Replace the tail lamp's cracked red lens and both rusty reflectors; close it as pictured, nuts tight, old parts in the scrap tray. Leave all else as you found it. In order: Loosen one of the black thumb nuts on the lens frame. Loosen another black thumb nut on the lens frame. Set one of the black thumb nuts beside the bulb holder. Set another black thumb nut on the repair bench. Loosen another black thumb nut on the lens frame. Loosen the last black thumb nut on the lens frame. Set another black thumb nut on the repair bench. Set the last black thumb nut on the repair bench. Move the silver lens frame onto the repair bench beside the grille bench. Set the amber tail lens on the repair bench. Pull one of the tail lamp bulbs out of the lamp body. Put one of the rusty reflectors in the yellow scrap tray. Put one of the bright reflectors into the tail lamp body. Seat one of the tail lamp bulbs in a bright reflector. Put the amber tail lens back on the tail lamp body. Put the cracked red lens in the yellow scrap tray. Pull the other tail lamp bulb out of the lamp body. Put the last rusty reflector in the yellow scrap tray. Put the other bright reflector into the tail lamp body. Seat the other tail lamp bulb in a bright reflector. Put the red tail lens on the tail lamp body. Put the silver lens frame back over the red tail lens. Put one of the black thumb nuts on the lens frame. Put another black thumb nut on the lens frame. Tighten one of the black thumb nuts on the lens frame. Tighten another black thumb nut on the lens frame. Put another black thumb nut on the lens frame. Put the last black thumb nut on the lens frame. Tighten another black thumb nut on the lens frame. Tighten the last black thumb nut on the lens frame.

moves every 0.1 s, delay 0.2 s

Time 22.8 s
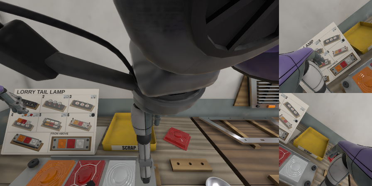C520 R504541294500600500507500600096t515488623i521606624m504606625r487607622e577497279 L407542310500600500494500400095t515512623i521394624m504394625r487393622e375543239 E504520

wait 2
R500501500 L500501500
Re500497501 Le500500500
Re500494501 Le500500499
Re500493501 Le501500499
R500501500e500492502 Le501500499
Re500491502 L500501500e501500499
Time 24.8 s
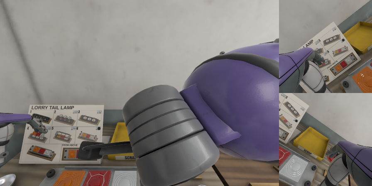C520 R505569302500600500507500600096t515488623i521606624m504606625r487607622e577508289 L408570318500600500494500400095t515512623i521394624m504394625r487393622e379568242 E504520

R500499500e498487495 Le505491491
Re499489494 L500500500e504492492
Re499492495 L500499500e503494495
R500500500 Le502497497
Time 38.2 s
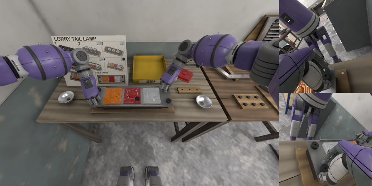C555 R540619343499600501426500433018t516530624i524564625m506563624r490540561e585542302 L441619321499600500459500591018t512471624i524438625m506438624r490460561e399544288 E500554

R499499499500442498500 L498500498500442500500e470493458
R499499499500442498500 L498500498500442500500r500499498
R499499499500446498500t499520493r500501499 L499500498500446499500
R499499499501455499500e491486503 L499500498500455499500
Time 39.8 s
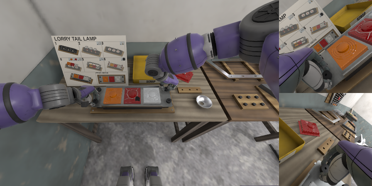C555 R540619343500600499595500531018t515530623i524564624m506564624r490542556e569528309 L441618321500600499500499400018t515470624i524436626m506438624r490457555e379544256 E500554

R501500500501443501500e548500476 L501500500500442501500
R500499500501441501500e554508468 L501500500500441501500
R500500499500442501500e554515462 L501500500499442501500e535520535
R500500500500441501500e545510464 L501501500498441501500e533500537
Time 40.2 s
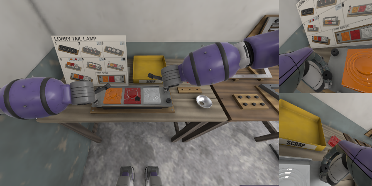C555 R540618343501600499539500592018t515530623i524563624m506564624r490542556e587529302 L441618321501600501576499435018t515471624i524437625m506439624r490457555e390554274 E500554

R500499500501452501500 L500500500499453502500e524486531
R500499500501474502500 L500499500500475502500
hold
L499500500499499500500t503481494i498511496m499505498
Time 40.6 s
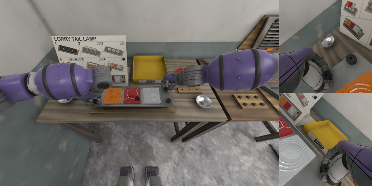C555 R539618342501600500467500594018t515530623i524563624m506564624r490542556e604532289 L441618321500600501600500503018t515471624i524437625m506439624r490457555e402555287 E500554

Lt503484496i498510497m500504499
Lt503482495
R499499501t500511497i499496499m500495498 L499500501t502490497i499506498m500503499
R498499501500501500500t500501500i500499500m500499500e500504499 L500500501500501500500t500499500i500501500m500501500e500494502
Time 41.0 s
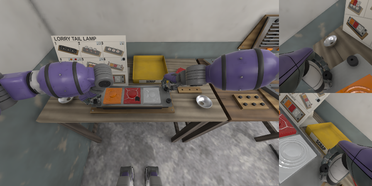C555 R540618342500600500464500593018t515530623i524563624m506564624r490542556e605531288 L441618321500600500600500505018t515471624i524437625m506439624r490457555e403555289 E500554

R498499501500503500500t500499500i500501500m500501500e501507499 L500499501500503500500t500501500i500499500m500499500e499491503
R499500501500505500500t500499500i500502500m500502500e501508499 L500499501500505500500t500501500i500498500m500498500e499491502
R499500500500509500500t500500499i500503500m500503500e500509500 L500500501500509500500t500501499m500498499e497493500
R499500500500514500500t501499499i500504500m500503500 L500500501501515500500t500502500i500497500m500497500
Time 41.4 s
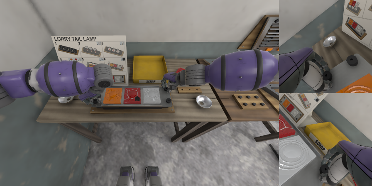C555 R539618343500600500467500594021t514527624i524564625m506564625r490542556e605533288 L441618321500600500600500503021t514473624i524436625m506438625r490457555e403553289 E500554

R499501500500525500500t501499499i500502500m500503500 L500501500500526500500t500504500i500496500m500495500r500501503
R499500500500542500500t501499500 L500500500500542499500t500503500i500496500m500494501r500503506e481486486
R500500500500554500500t501499500e467510527 L499500500500553499500r500502508
R500500500500559500500i500501500m500501500r500499503 L499500500500558499500r500501506
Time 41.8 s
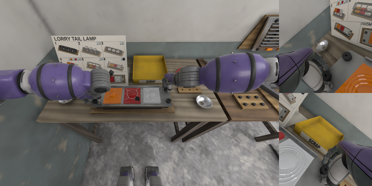C555 R539618343500600500497500600027t514525623i524567624m506568625r490542556e604537289 L441618322500600500596500472028t514476624i524432625m506433624r490458557e400550288 E500554

R499500500500558499500t500499501i500502501r500499505 L500500500500557500500r500500504
R500502499499558499500t500499501m500501501r500498506 L500500499501558500500r500500503
R500501499499556499500t500499501i500502501m500501501r500499506e461512518 L500499499501556499500
R499500499499552499500i500501500e462496517 L500499499500552499500
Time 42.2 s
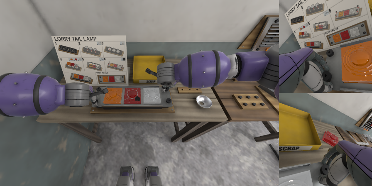C555 R539618343499600500575501567030t515524624i524569625m506569625r490541560e589542300 L441619322499600499541499409032t514477624i524430625m506430625r490460564e388543275 E500554

R499500499500548499500r500500503e464485516 L500500500500548499500
R500499500500541499500e472486512 L499500501500541498500
R501500501499532499500e480491507 L499499501500532498500
R501499501499529500500 L500499501500529499500
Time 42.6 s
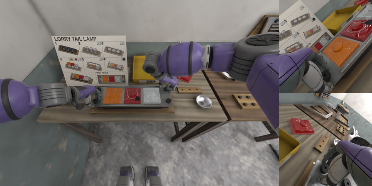C555 R539618343500600501600500498032t515523624i524570625m506570626r490540565e573542307 L441619321499600499467499406032t514477624i524430625m506430625r490460566e379538259 E500554

R500499500500528500500e489501502 L500499501500528499500
R500501499500526500500e490499503 L500500501500526500500
R500500501500525500500 L499500501501525500500e503497508
R500500501500525500500 L500500500500525500500e502506505
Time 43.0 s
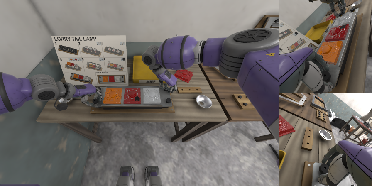C555 R539618343500600500589500455032t515523624i524570625m506570626r490540566e566541309 L441618321500600499430499429032t514477624i524430625m506430625r490460566e379534258 E500554

R500500500500524500500 L501500500500525500500
R500500500500529500500 L500500500500530500500e504515509
R500501500500539501500 L500500500500540500500
R501501500500549500500 L500500499500550499500
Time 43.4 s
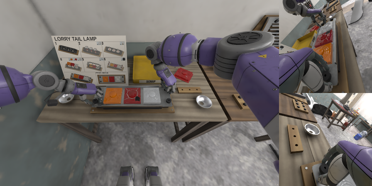C555 R539618343500600500566500425032t515523624i524570625m506570626r490540566e563542310 L441618322499600500409499460032t514477624i524430625m506430625r490460566e380535261 E500554

R501500500500553500500e513505496 L501499501500555499500
R501500500500557501500 L501500500500558500500
R501500501500558501500 L501500500500559501500
R501501499500558500500 L500501500500558501500
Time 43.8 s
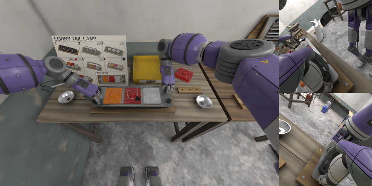C555 R539618343500600500497500400032t515523625i524570625m506570626r490540566e566546308 L441618321501600500406500533032t514477624i524430625m506430625r490460566e386540272 E500554

R501500499500558500500 L500500501500559501500
R500499500500557501500 L500500500500558501500e532495531
R500500500501558501500 L499500500501558502500
R500500499501557501500m500501500 L498500501501558502500e524490520
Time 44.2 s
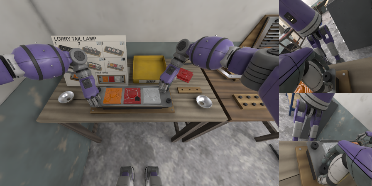C555 R539618343501600500428501430032t515523625i524570625m506570626r490540566e584547302 L441618321502600500455501589032t514477624i524430625m506430625r490460566e398543288 E500554

R500500498501553501500m500502500 L498501501501554502500
R499500499501548501500 L499500501501549501500
R498499499501535501500e515482488 L499499501501536501500e508492506
R498499499501516501500
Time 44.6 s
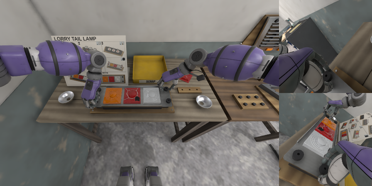C555 R540618343501600499401501515032t515523625i524570625m506570625r490540566e603544289 L441618321501600500544500590032t514477624i524430625m506430625r490460566e408540296 E500554

L499500501500503501500
hold
Rt500501500m500499500
R500499499500499500500t500506500i500495500m500495500 Lt501495500i500504500m500504500
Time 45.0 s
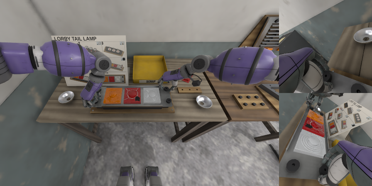C555 R539618343500600500407500537032t515523625i524570625m506571625r490540566e607539286 L441618321500600500563500577032t514477624i524430625m506430625r490460566e410538298 E500554

R500500499500498500500 L500500500501498500500t501491500
R500500500500496500500t500501500i500495500m500495500 L500500500500496500500t500496500i500504500m500504500
R500500501500494500500i500495500m500495500 L500500500500495500500t500502500i500504500m500504500
R499500500500490500500t501507498i500498499m500498499 L499500500500490500500i500504500m500504500
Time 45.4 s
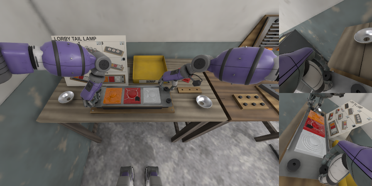C555 R539618343500600500407500536026t515525625i524567625m506567625r490540566e607540286 L441618321500600500562500578025t515473624i524433625m506433625r490460566e410538298 E500554

R499500500500485500500t501516496i499496498m500496498r500500497 L499500500500484500500t500499500i499500500m500499500
R500500500500471500500t502524493i499493497m500493496 L500500500500472500500t501489498i499503499m500502499r500500499
R500500501500455500500t502523493i499492498m500492497r500500497 L500500500500455500500t502480495i499506498m500506497r500500497e489505492
R498500501500445500500i499490497m500491496r500500497 L499501500500446500500t503477493i499509497m500509496
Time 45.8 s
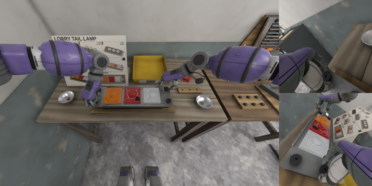C555 R539618343501600500401501516020t516528624i523563624m506563624r490540564e605542287 L441618321500600500545500589023t515475624i524436625m506435625r490460566e409539297 E500554

R498500500500442500500t500521493i498490497 L499500500500442500500i498509497r500500497e477504481
R498500500500442500500r500500497 L499500499500443499500t504479493i498511496m500508497r500500497
R498500500500441499500t498521493m499492497r500501497 L499500499500442499500i498511497e469500470
R498500500500441499500 L499500499500441499500r500500497
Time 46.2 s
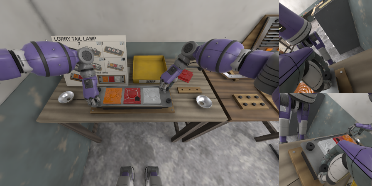C555 R540618343499600501420500440018t518529624i524563625m507563624r490541561e591547298 L441618322499600500467499594018t513471624i524437625m506438624r490460562e403541292 E500554

R498500500500441499500r500501497 L499500499500441500500t505478493i498510497r500499497
R498500500500442499500 L499500499500443500500e470495459
R498499500500441499500 L499500499500441499500r500499497
R498499500501447499500t497521493r500501499e484488506 L499500499500447499500
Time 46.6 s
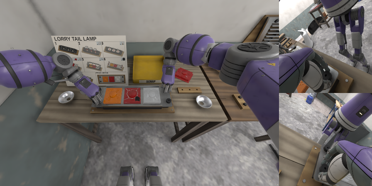C555 R539618343499600500494500400018t517530624i523563625m506562624r490542557e570547307 L441618322499600500407499536018t513471624i524437625m506438624r490459559e389541278 E500554

R498499501501457499500 L500500498500458499500
R499500501500462499500 L500500498501463500500t505480493i498512496r500499499
R498500500500465499500 L500500498501466500500
R498500500501468500500 L500500498500469499500
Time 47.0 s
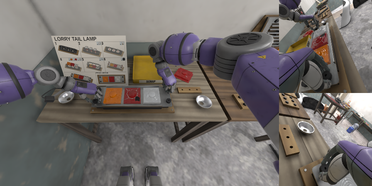C555 R539618343499600500557500418018t516530624i524564625m506563625r490543556e563543310 L441618322499600499405499470018t514470624i523436625m506437624r490458556e381538262 E500554

R499500500501470500500 L500500498500471499500
R499500500500471500500t499519494i498488497m500490496 L501500498500472500500
R499500500500470500500 L501500498500470501500
R499500500501467500500 L501501499500466501500
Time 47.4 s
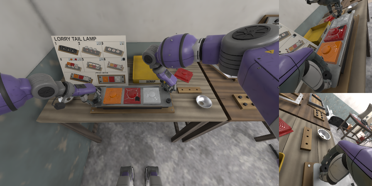C555 R539618343500600500591500460018t515531624i524564625m506564625r490543556e565539310 L441618322500600499433499426018t514470624i523436625m506437624r490457556e378538256 E500554

R499500500501464500500 L501500499501464500500
R499500500500459500500 L501500499501460500500
R499500500500452500500e520481494 L501500500500452500500e512513528
R500500500500445501500 L501500500500445501500
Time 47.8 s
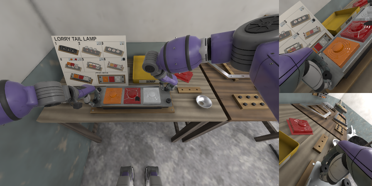C555 R539618343501600500600499509018t514530624i523563625m506564625r490543556e569535309 L441618322500600499479499402018t514470624i524436625m506437624r490457556e378541256 E500554

R500500500500442501500e539490484 L501500500500442501500
R499500500500441501500e547499478 L501500500500441501500
R499500500500442501500e552508471 L501500500500441502500e536521543
R499500500500444500500e551513466 L501500501500443502500
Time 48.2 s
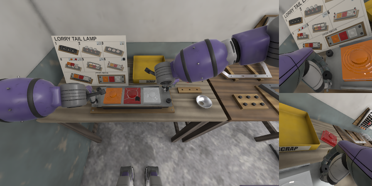C554 R539618343500600500561500580018t513530624i523563625m506564625r490543556e581528305 L441618321502600500557499418018t515471624i523436625m506438624r490457556e386547270 E500554

R500500500500444500500t503520493i499491496e544513465 L500500501499443501500e532515529
R500500500500449500500 L500500500499450501500e525501525
R500500501501470501500 L500500500500470501500
R499499501501490501500 L500500501500489501500
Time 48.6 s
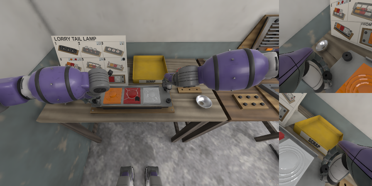C554 R539618343501600499491501600018t512530624i523562625m506564625r490543556e601532292 L441618321501600500598499479018t514471624i523437625m506438624r490457556e399555285 E500554

R499499501
Rt503521493
hold
Ri499492498m500492497 Lt505480494i499511497
Rt501510498i499496499m500496499e501503499 L499500500500501500500t502490498i499505499m500503499e499495502
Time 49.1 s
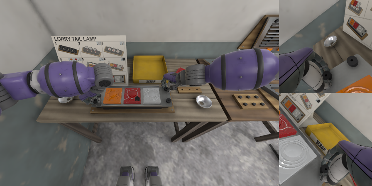C555 R539618343500600501464500593018t513529624i523562624m506563624r490543556e605531288 L441618321500600500600500506018t515471624i523436625m506438624r490457556e403555289 E500554

R499500501500502500500t499500500i499500500m500499500 L499500501500502500500t500501500i499500500m500500501e499492502
R499500501499504500500t500499500i500501500m500501500e501507499 L499500501500504500500i499499500m500499500e499492502
R499500501499506500500t500499500i500502500m500502500e501509499 L499501501500505500500t500501500i500498500m500498500e499492501
R500501501500510500500t501499500i500503500m500503500 L500501500500510500500t500501500i500498500m500497500e497493500
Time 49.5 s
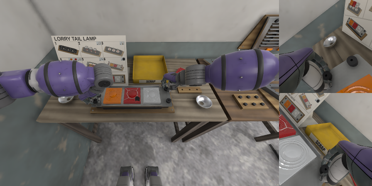C555 R539618343500600501465499594020t513528625i523562625m506564625r490543556e605532288 L441618321500600500600500504020t515472624i523436625m506438624r490457556e403553289 E500554

R500500500500516500500t501498500i500504500m500504500 L500500500500516500500t500502500i500496500m500496500
R499501500500529500500t502496499i500504500m500504500r500499504 L500500500500528500500t500503500m500496500
R499500500500545500500t502497499i501504500m500503500r500499505 L499500500500544499500
R500501500500555500500t501499500i500503501m500502500r500499506e466510528 L499500500500554499500i500499500m500498500r500501504e471483474
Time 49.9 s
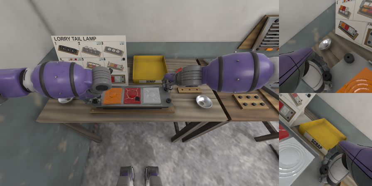C555 R539618343500600500486500599027t513525625i523566625m506567625r490543556e605536288 L441618322500600500599500483026t514475624i523433625m506434624r490457556e402550289 E500554

R500500500500559499500r500499505 L500500499500559500500t501501500i501499500m500498501r500502506
R500500500500559499500r500499505 L500500500500559500500i501499500r500502508
R499500499500559499500i500501500 L500500500500559499500i500499500
R500501499499556499500e460510518 L500499499500556499500i500499500m500499500r500500504
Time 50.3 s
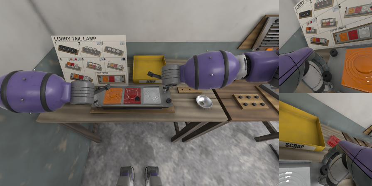C555 R539618343499600500561501579032t514523624i523570625m506570625r490541563e592540298 L441618321500600499556500417030t515477624i524431625m506431625r490459560e391544278 E500554

R500501499499551499500e462494516 L500499499501551499500r500500502
R500500500499546499500e466484515 L500500500500546499500
R500499501500538499500e473483511 L499500501500538499500
R500500501500531500500e481491507 L499500501500531498500
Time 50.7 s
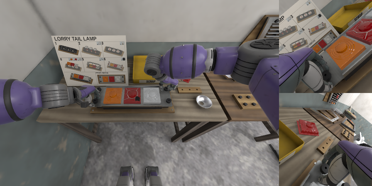C555 R539618343500600500600500510032t515523625i523571625m506570625r490541566e576544306 L441618321499600499478499402032t515477624i524430625m506430625r490460565e380539260 E500554

R500498501500528500500 L500499501500528498500
R500500499499527500500e488501502 L500500500500527499500
R500500500500527500500 L500499501500527500500
R500500501500526500500e492502502 L500499502501526500500e503499508
